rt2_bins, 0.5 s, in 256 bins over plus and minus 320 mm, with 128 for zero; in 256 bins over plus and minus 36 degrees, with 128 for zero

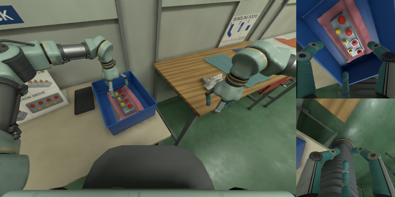R 395 -304 217, 0 1 -100, -85 -52 0, 35, tips 0 -25 147, 22 13 147, -22 13 146. L 574 194 177, 3 -1 -100, 51 -86 2, 121, tips 0 68 147, 59 -34 146, -59 -34 147. Base. Head 0 48. Camera 106 -2 604, 66 0 -75, 0 -100 0

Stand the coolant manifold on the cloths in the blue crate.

0 128 128 128 128 128 128 192 128 128 128 128 128 128 128 128 128 98 130 157 107 92 130 39 128 128 128 128 128 128 128 128 128 128 128 128 128 128
